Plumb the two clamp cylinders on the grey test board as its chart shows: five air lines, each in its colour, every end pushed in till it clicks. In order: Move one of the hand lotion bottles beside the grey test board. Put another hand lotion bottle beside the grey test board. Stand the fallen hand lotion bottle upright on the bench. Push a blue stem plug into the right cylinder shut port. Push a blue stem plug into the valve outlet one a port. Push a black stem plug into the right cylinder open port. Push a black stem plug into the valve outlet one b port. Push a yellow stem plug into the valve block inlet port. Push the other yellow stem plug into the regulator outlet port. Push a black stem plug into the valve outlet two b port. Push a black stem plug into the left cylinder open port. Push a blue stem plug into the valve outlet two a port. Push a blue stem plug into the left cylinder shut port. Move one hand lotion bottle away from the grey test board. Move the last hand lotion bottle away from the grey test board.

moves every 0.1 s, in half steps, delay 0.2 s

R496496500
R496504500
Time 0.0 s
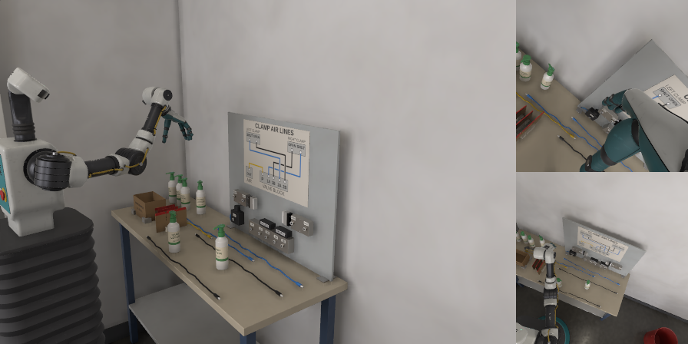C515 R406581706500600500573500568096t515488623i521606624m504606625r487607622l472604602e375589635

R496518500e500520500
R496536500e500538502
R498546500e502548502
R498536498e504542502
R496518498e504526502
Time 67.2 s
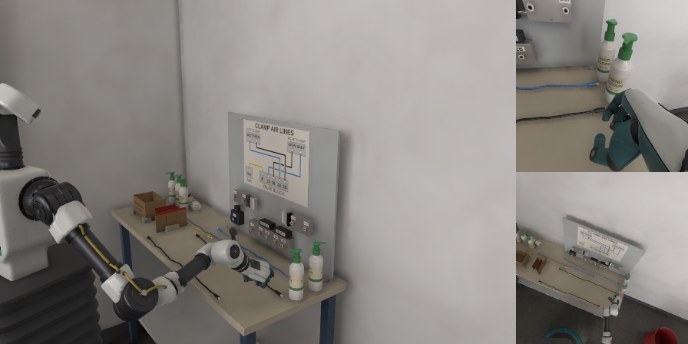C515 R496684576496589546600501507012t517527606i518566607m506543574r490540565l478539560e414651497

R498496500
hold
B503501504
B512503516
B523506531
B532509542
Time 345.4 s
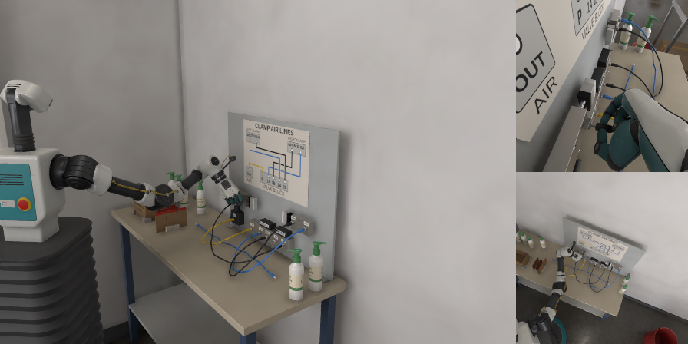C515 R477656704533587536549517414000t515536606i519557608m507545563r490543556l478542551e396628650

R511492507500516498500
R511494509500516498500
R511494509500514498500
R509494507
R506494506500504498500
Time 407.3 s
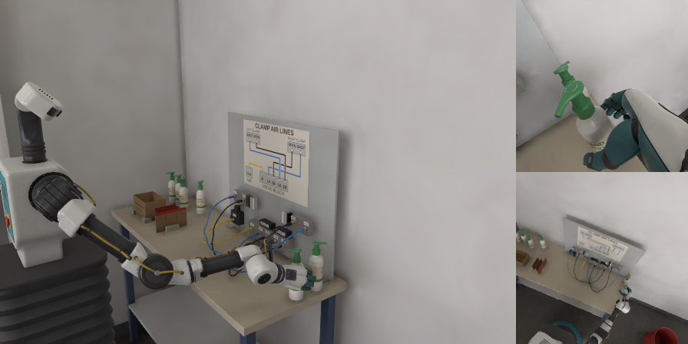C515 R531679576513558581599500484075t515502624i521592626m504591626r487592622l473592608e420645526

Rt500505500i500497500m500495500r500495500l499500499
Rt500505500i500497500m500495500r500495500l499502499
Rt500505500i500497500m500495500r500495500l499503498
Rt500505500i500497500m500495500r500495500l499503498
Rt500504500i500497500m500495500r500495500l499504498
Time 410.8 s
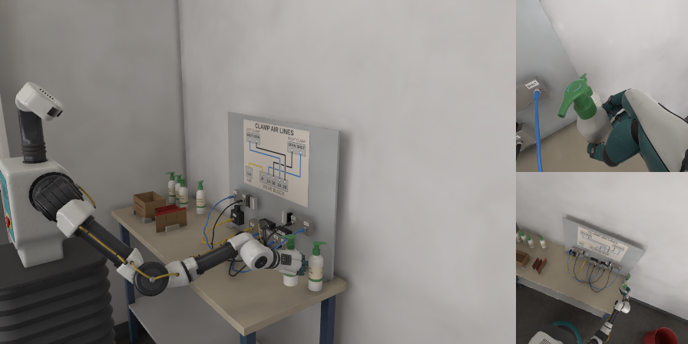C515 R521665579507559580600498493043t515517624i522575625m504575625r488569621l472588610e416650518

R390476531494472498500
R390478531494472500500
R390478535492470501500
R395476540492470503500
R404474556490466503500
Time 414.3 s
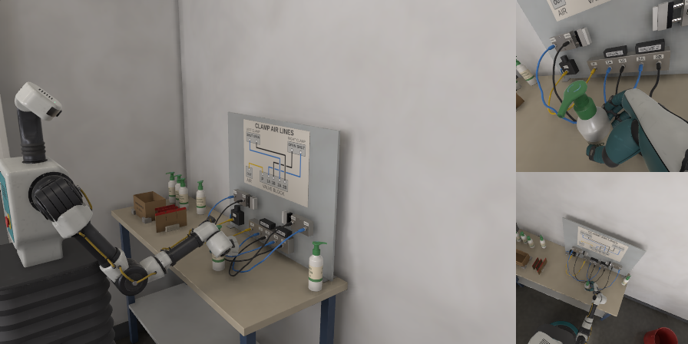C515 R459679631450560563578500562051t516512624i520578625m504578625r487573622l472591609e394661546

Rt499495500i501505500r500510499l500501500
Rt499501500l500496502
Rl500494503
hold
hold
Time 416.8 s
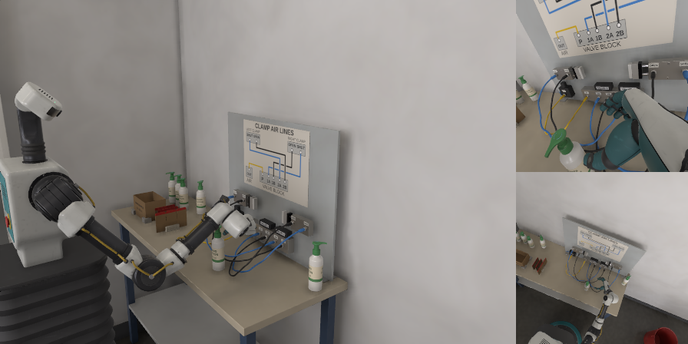C515 R478648618456562565574485565075t515502624i521591626m504592625r487592621l472594608e415649536

R522436496502490480500
R510460499
R502482500
hold
hold
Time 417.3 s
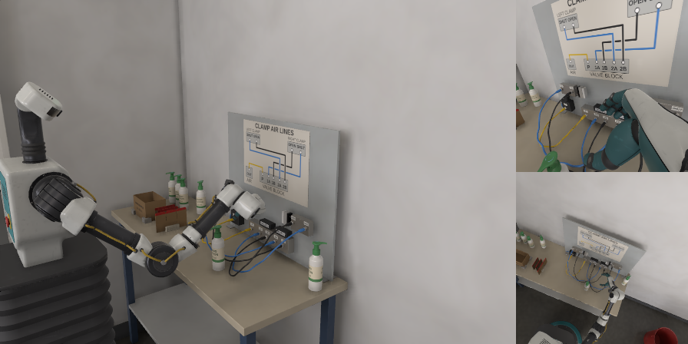C515 R484633617460566563566473570075t515502624i521591626m504592625r487592621l472594608e422641538

B502498499
B508493494
B517485488
R506500500502500500500 B526477482
B533470477
B539465473
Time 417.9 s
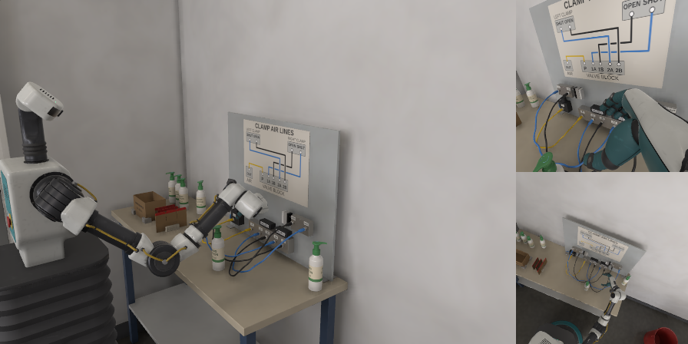C515 R490632613462566564567472569075t515502624i521591626m504592625r487592621l472594608e430641533

B542462470
B543461469
B541462471
B538465473
B532470477
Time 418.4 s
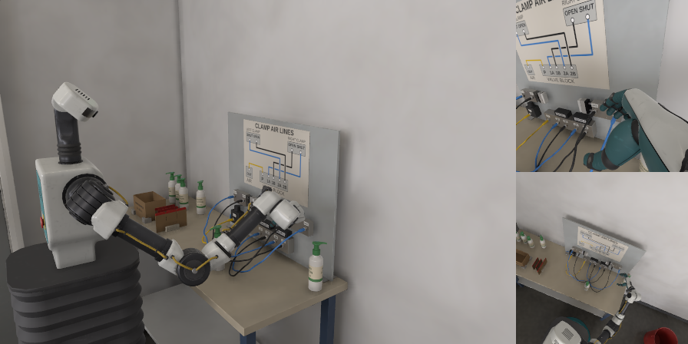C515 R525634593468566568574472561075t515502624i521591626m504592625r487592621l472594608e455642519

B526476481
B518484487
B509493494
hold
hold
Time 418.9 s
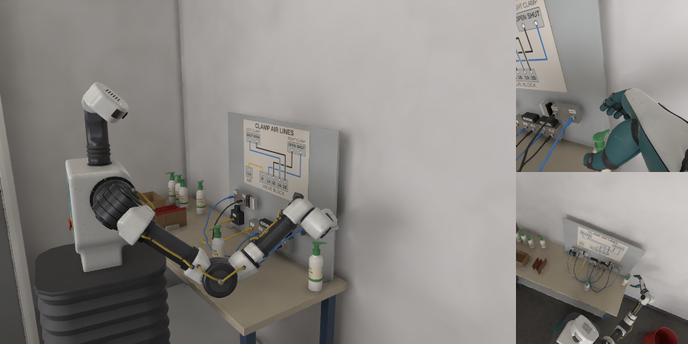C515 R546633577473566570578472556075t515502624i521591626m504592625r487592621l472594608e469642510

hold
hold
hold
hold
hold
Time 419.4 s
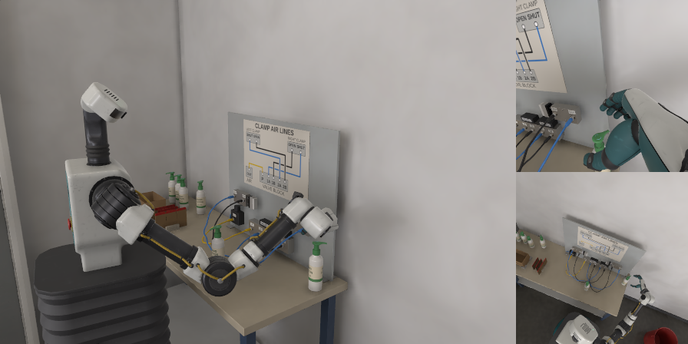C515 R545633577473566570578472556075t515502624i521591626m504592625r487592621l472594608e469642511

hold
hold
hold
R511510487496498506500
R524524472493498515500
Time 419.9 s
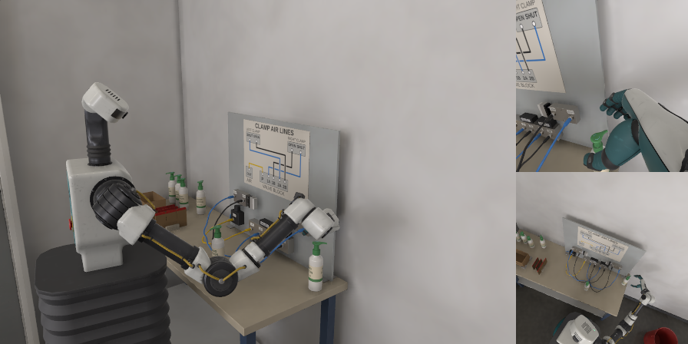C515 R545633577473566570578472556075t515502624i521591626m504592625r487592621l472594608e469642511

R527548464494502521500
R522572468498506522500
R521588484502514522500
R524592502504520522500
R524592520502524520500
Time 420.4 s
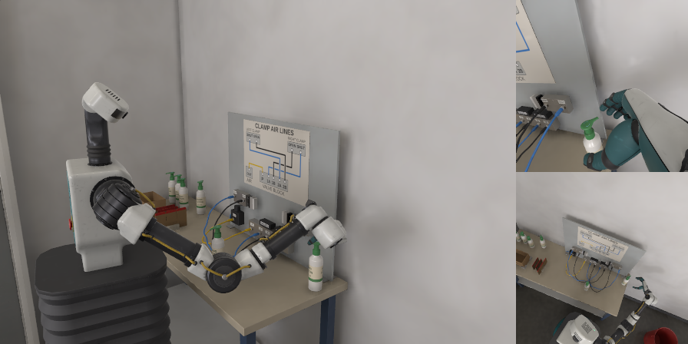C515 R551645571465563569582485555075t515502624i521591626m504592625r487592621l472594608e471638509

R520588531499522518500
R509580535497518514500
R499566534499512508500
R490546527
R489530519498502500500
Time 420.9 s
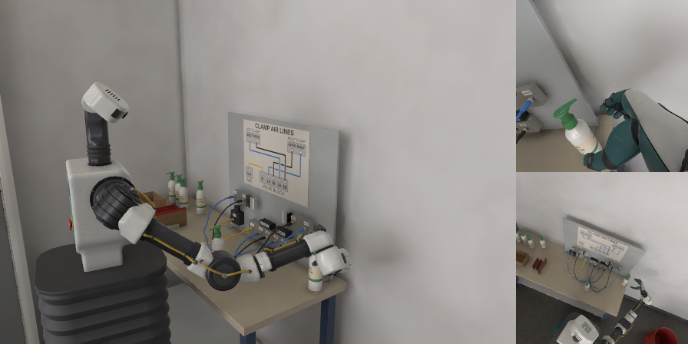C515 R556668577468557575592499540075t515502624i521591626m504592625r487592621l472594608e470640517

R493514511
hold
R496496502
hold
hold
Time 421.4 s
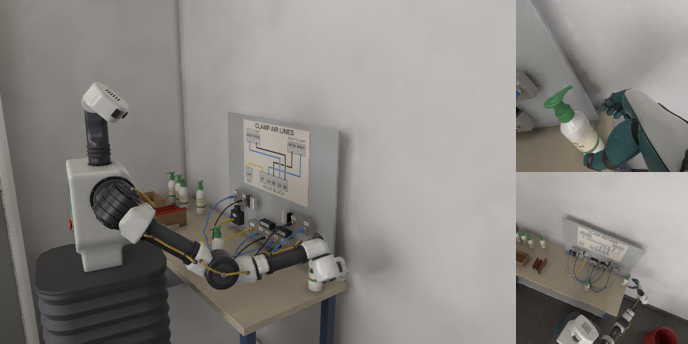C515 R555674580468557575592500539075t515502624i521591626m504592625r487592621l472594608e469641519

hold
R491504519
R485514537
R478518550
R478516548
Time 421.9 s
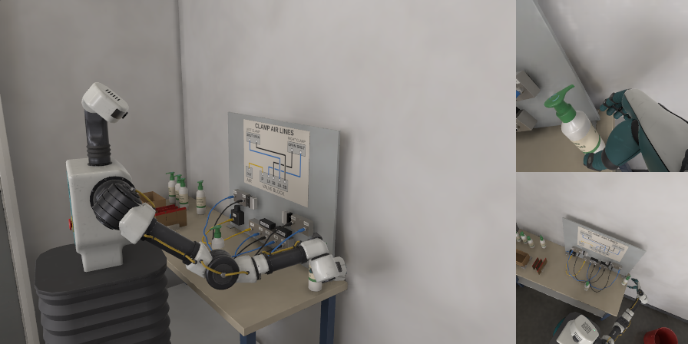C515 R554676583468557575592500539075t515502624i521591626m504592625r487592621l472594608e468641521

R483510537
R486506527
hold
R494498504
hold
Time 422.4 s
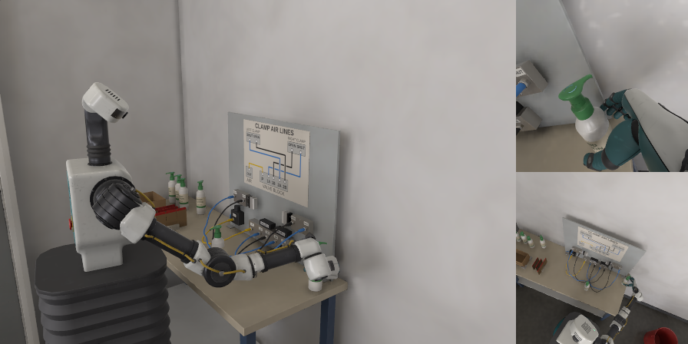C515 R550679592468558575592500539075t515502624i521591626m504592625r487592621l472594608e466643526

Rt500506500i500496500m500495500r500494500l500496502
hold
Rt500506500i500496500m500495500r500495500l500496501
Rt500505500i500496500m500495500r500495500l500494500
Rt500505500i500496500m500495500r500495500
Rt500505500i500496500m500495500r500495500l500495500
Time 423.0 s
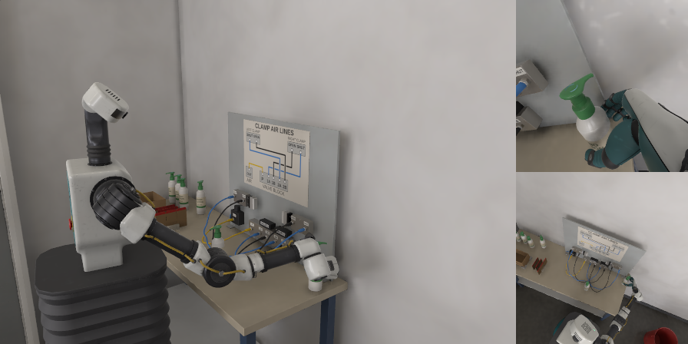C515 R550679591468558575592500539062t515509624i521586626m504585625r487585621l472587609e466643526

Rt500504500i500495500m500495500r500495500l500494500
Rt500504500i500495500m500495500r500495500l500494500
Rt500504500i500495500m500495500r500495500l500495500
Rt500504500i500495500m500495500r500495500l500494500
Rt500499500i500495500m500495500r500495500l500494500
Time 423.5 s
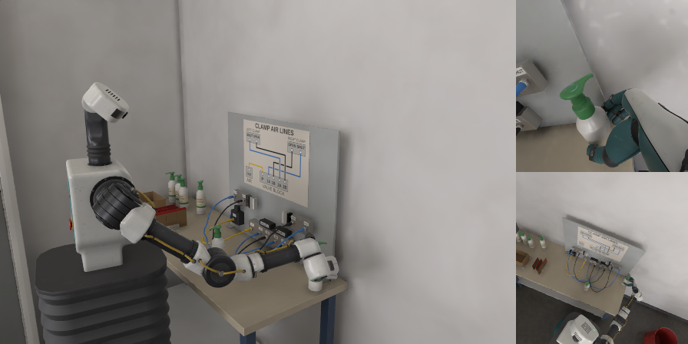C515 R550679591468558575592500539049t515514624i521579626m504577625r487577621l472578609e466643526

Ri500495500m500501500r500495500l500494500
Rt500507499i500497499m500499499r500497500l500499500
Rt501521497i500493499m500496499
Rt503532493i499487497m500492498
Rt503532492i499484497m501491498
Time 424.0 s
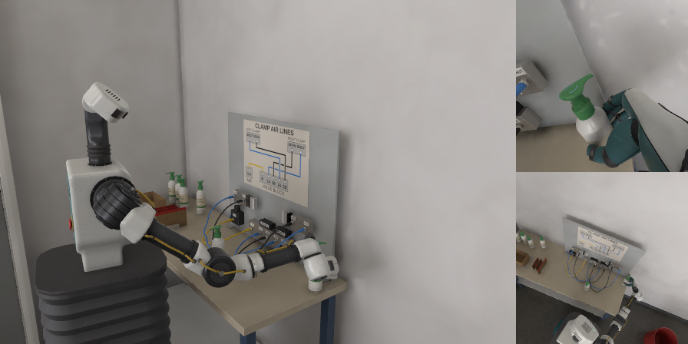C515 R550679591468558575592500539045t515516624i521576625m504576625r487571621l472572609e466643526

Rt502531492i499481496m501489498r501495499l500499500
hold
R498490502
R496482502t502532491r500496499
R496468502
R496454500
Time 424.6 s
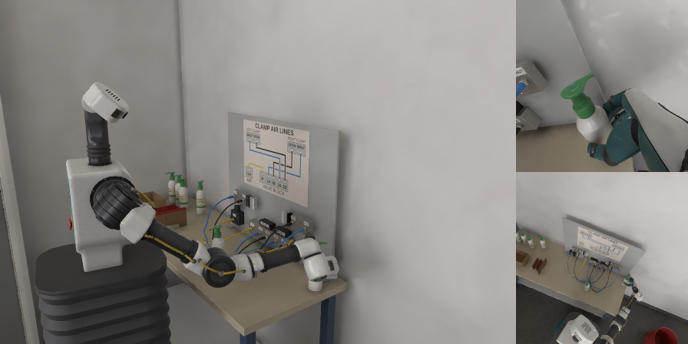C515 R551678591468558575592500539043t515517624i521575625m504575625r488569621l472572609e466643526

R498454500
R496472500
hold
hold
R498494500502500500500
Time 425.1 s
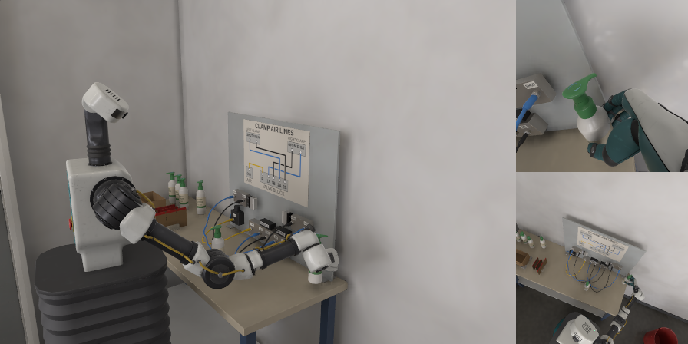C515 R550671592468558575592500539043t515517624i521576625m504575626r487569621l472572609e465644525

hold
hold
R494474496498506500500
R491452491498512500500
R484436481498520500500
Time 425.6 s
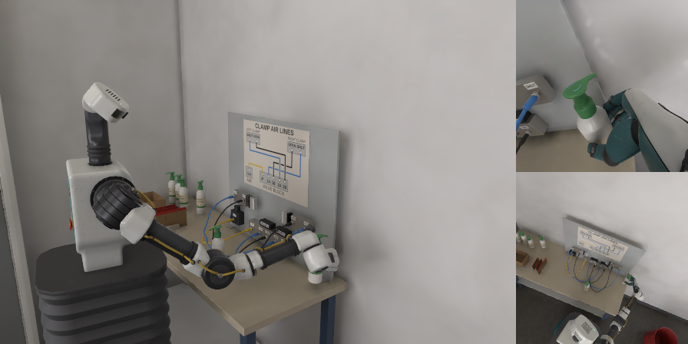C515 R550670591469557576593500537043t515517624i521576625m504575626r487569621l472572609e464645525

R476432472500528500500
R465422467502536498500
R459412465504538496500
R457402467500538494500
R462396471497538492500
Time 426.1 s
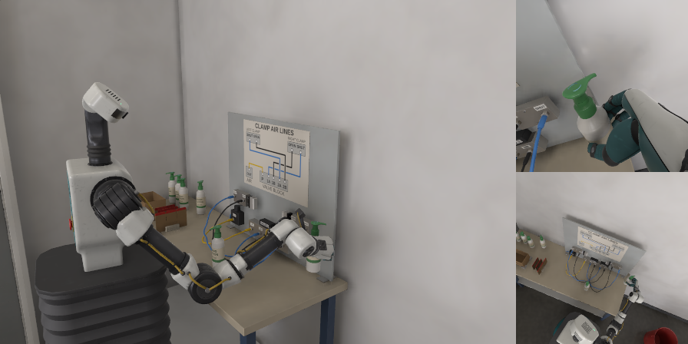C515 R545653584490558581599499513043t515517624i521576625m504575626r487569621l472572609e453656522

R468394474497538490500
R472398476499536490500
R476408480501530492500
R481424483502524494500
R489456491500514496500
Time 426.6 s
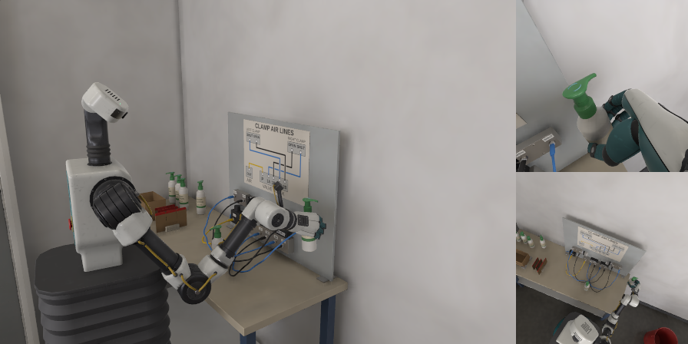C515 R539629577520558579598492481043t515517624i521576625m504575626r487569621l472572609e446658532

hold
R498494500
Ri500482496m500489497r500498500
hold
hold
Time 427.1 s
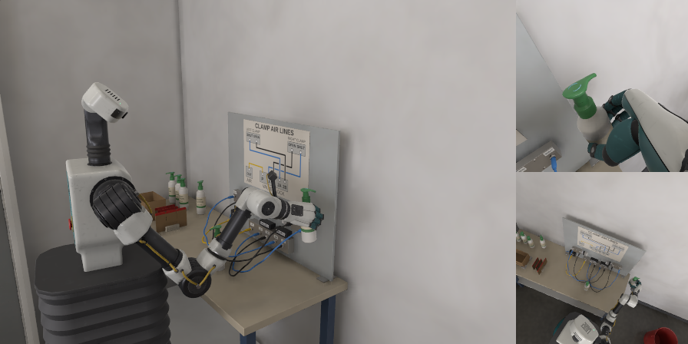C515 R538624576526557578596490475043t515517624i521576625m504575626r487569621l472572609e446657535

hold
R496494504
hold
hold
hold
hold
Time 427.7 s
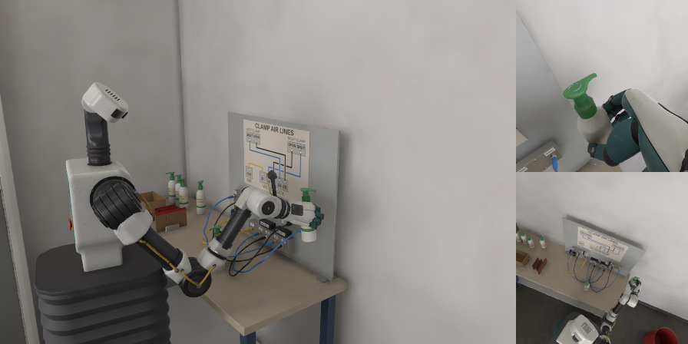C515 R538623576526558578596490475043t515518624i521576626m503575626r487569621l472572609e446656536

B499502501
B498507503
B496512506
R492494507 B494517509
B492521511
B490526513
B489531515
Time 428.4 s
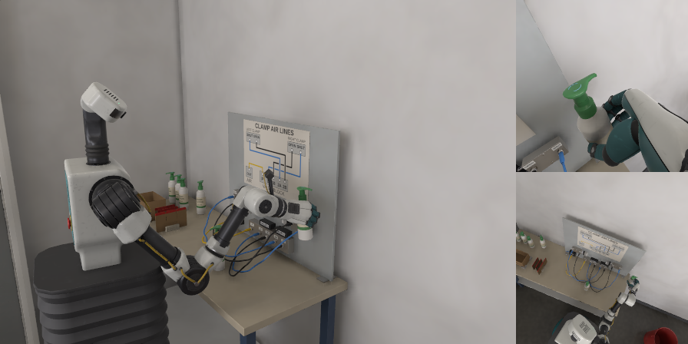C515 R534623583524557578597490477043t515518624i521576626m503575626r487569621l472572609e441656543

B487535518
B486538520
B484542522
R494494500 B483545523
B482549525
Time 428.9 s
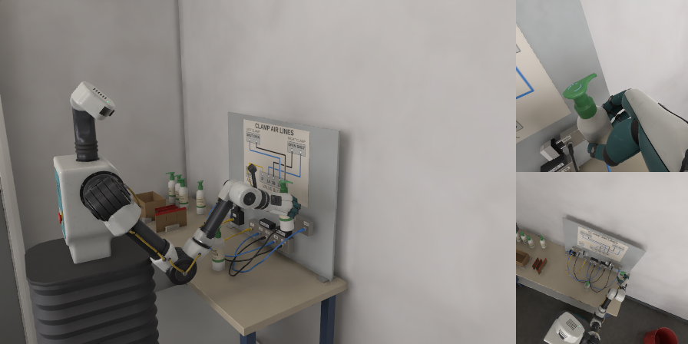C515 R517623606519558579598490483043t515518624i521576626m503575626r487569621l472572609e427656560

B481552527
B480554527
B479555528
B478557529
B477558530
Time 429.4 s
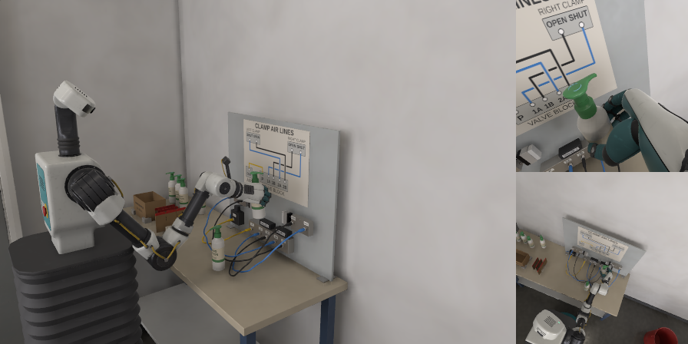C515 R490623638512558581599490493043t515518624i521576626m503575626r487569621l472572609e404656584

B477559530
B477560531
B478559531
B477559530
B478557529
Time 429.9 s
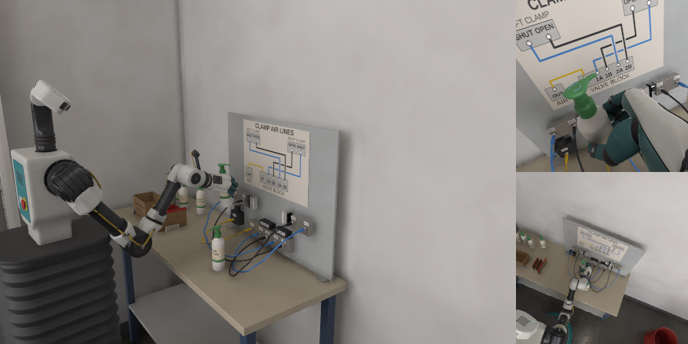C515 R455623671503558582599490504043t515518624i521576626m503575626r487569621l472572609e375656608

B478557529
Rm501488496r500497500 B479555528
B480553527
B482550526
B482548525
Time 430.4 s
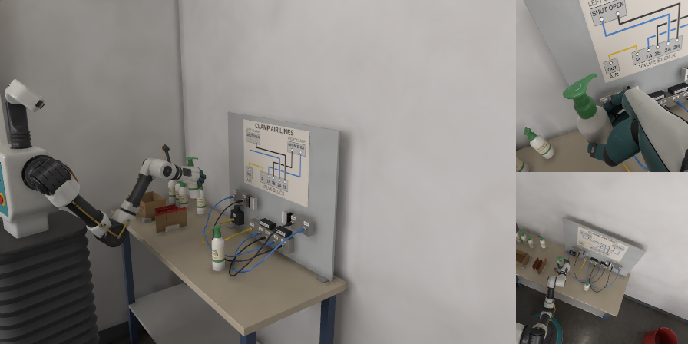C515 R418623699494558582598490514043t515517624i521575625m504575625r487569622l472572609e346656628

B483544523
B485541521
B487537519
B488533516
B489529515
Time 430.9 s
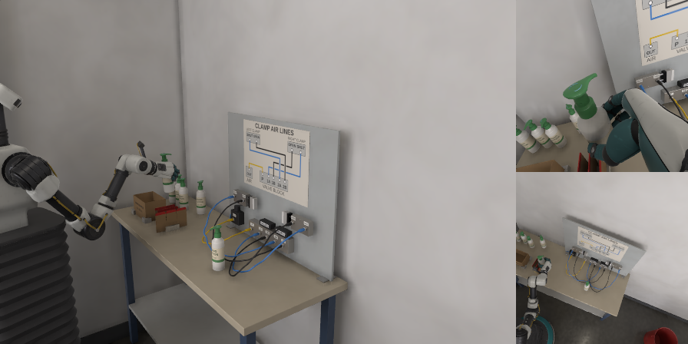C515 R386623719487558581597490522043t515517624i521575625m504575625r487569622l472572609e322656641

B491524512
B493520510
B495515507
B496510505
hold
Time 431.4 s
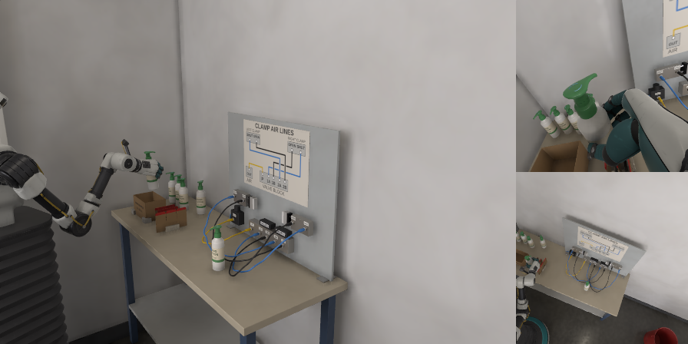C515 R368623729484558580596490527043t515517624i521575625m504575625r487569622l472572609e308656648

hold
hold
hold
hold
hold
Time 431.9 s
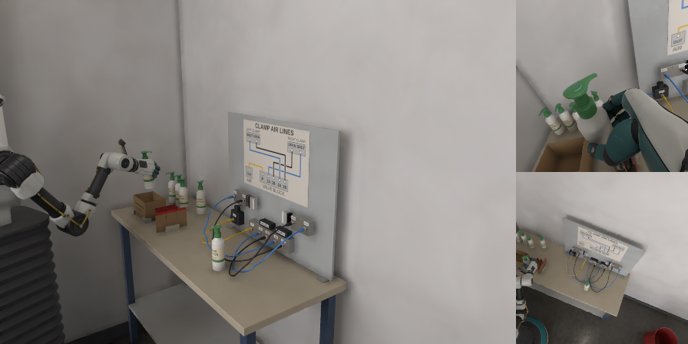C515 R367624729483557580596490527043t515517624i521575625m504575625r487569622l472572609e307656648

R507510485500508502500
R524528470500518504500
R536546453500528506500
R540550445500532506500
R541554439500534506500
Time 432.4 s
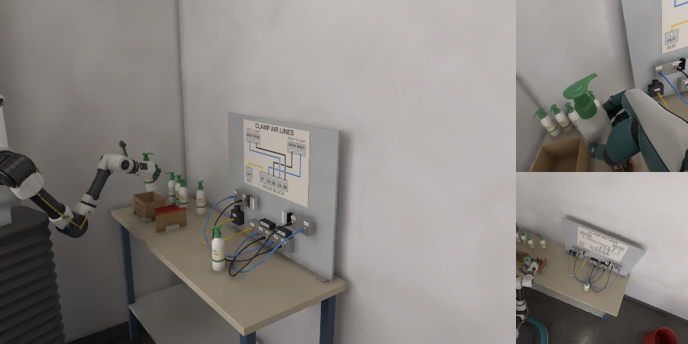C515 R370628726488557581598492520043t515517624i521575625m504575625r487569622l472572609e307660643

R541556435502536506500
R541556433502538504500
R541558431500538502500
R539554435500538500500
R539554437498538500500
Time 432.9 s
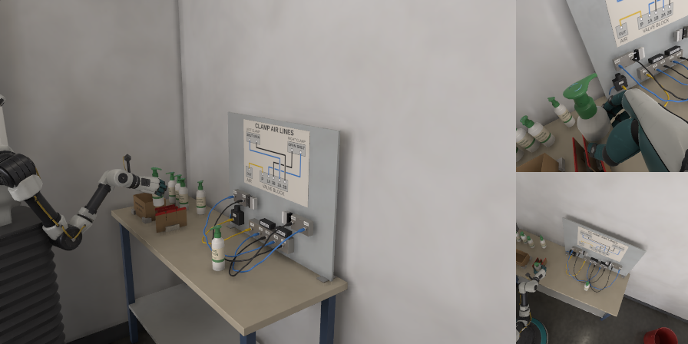C515 R382643710511556582599497489043t515517624i521575625m504575625r487569622l472572609e305667628

R537552437498536500500
R539550435498536500500
R539544431498538502500
R539536429498538502500
R538532425500538504500
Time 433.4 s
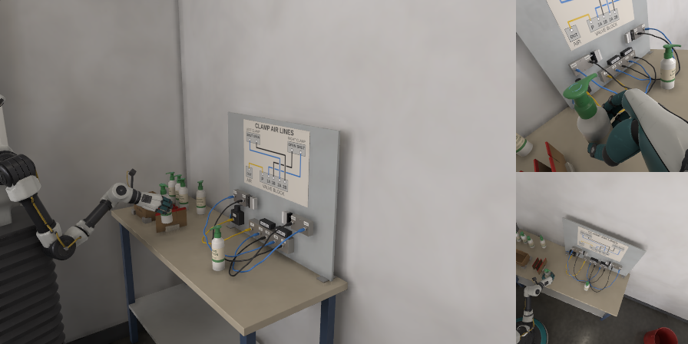C515 R394657693536557574591497458043t515517624i521575625m504575625r487569622l472572609e305669616

R537530429500536504500
R528542442500530502500
R517558461500520502500
R507560481
R499552492500504500500
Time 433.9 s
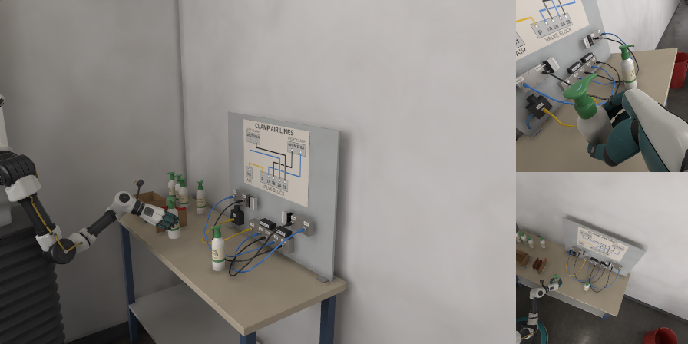C515 R404668676554558560575499433043t515517624i521575625m504575625r487569622l472572609e309669607

R496534500
R496520500
hold
R496500498
hold
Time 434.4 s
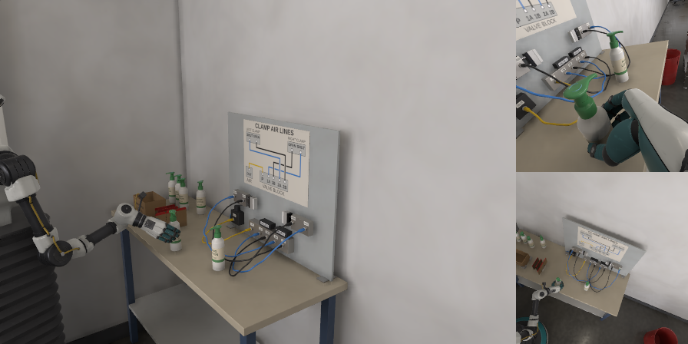C515 R405679674556558559573500431043t515517624i521575625m504575625r487569622l472572609e307670606

hold
hold
R498498500t501517497i500491499m500494498r500499500
Rt499500500i500499500m500499500r500500501
Rt500498500i500502500m500502500r500502500l500502500
Rt500496500i500504500m500504500r500504500l500505500
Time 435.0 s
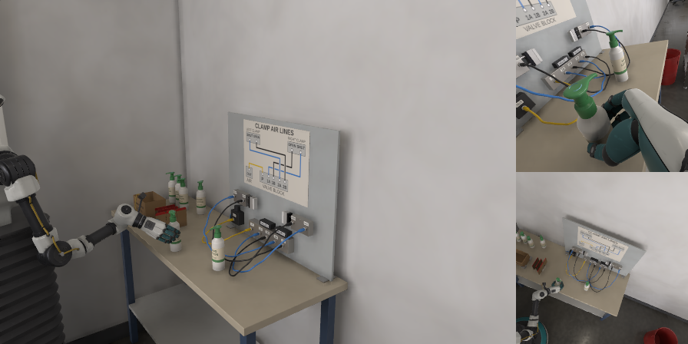C515 R404679674556558559573500431045t515516625i521576626m504576625r487569622l472572609e307670606

Rt500491500i500510500m500511500r500513499l500515500
Rt500485500i500516500m500515500r500520500l500519499
Rt500489500i500511500m500511500r500518500
Rl501504499
Rt500500499l501502499
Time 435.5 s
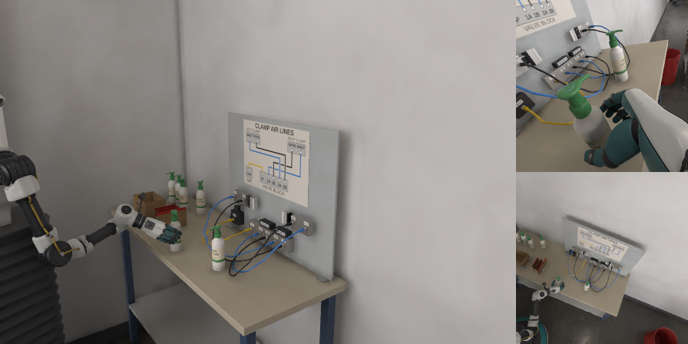C515 R404679674556559559573500431074t515502625i521592626m504591626r487589622l472592608e307670606

Rt500501500
hold
hold
R494494496
R489492489
R480484477
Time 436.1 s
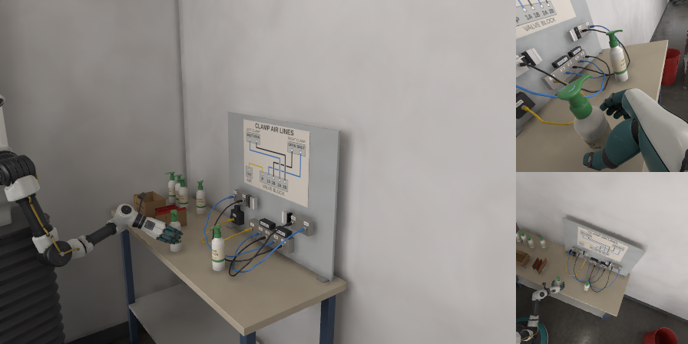C515 R404679674556558559573500431075t515502625i521592626m504592625r487593622l473594607e307670606

R467470466
R459460459
R457452457
R467460468
R483478485
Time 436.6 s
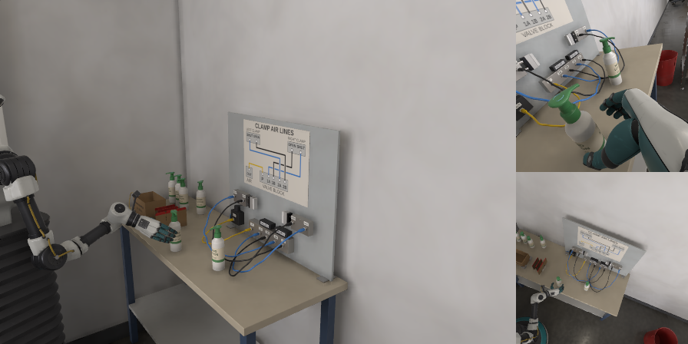C515 R397672665556558559573500431075t515502625i521592626m504592625r487593622l473594607e303671596

hold
hold
hold
hold
hold
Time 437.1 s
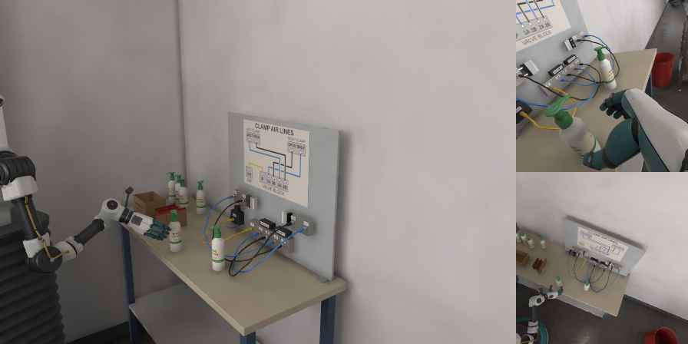C515 R395669663556559559573500431075t515502625i521592626m504592625r487593622l473594607e303670594

R500498502
hold
hold
hold
R496476498t500493500i500507500m500507500r501507499l500505498
R494454496502502500500t500486498i499511499m500515500r501514499l499511495
